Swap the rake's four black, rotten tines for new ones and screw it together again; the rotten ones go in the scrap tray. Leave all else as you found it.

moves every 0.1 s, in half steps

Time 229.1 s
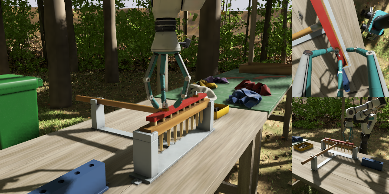C511 R515536434501600500509500400050t500467700i526515699m473515699e543438349

R529498487500488500500
R535498476500484500500t500503499
R532498464500482500500
R518498457500480500500t500504499
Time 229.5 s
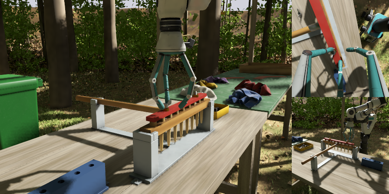C511 R519536432500600500516500401051t500466700i526515699m473515699e546437346

R504498455500480500500t500506499e527484482
R488498462500480500500t500507499e524470500
R473498473498480501500t500508499e521456519
R462496488499478503500e511452541
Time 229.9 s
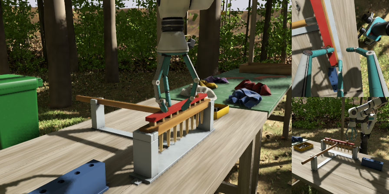C511 R518536426501600500526500403048t500470699i526515699m473515699e550433344

R460498504499478503500e505450557
R468498523501478502500e500448570
R480498535500480500500t500498501e492458571
R497498543500480500500t500496501
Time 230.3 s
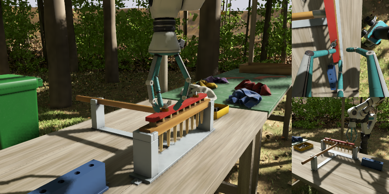C511 R513536428500600500536500407044t500476698i526515699m473515699e551425353

R513498545500480500500t500494501
R529498537501478502500t500493501
R542498527500478500500t500492501
R549498511500480500500t500494501
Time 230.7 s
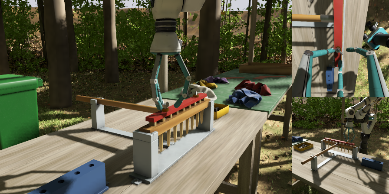C511 R515536434500600500547500412048t500470699i526515699m473515699e551421359

R550498495500480500500t500496501
R546498480500480500500
R536498467500480500500
R521498458500480500500t500504500
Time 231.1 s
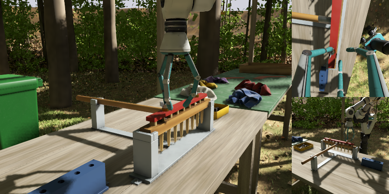C511 R522536433500600500556500417053t500463701i526515699m473515699e555418359

R505498456500480500500t500506499e525486491
R488498462500480500500t500509499e522478510
R470498467498480501500t500511498e512480523
R455498478498478501500t500511498e496488530
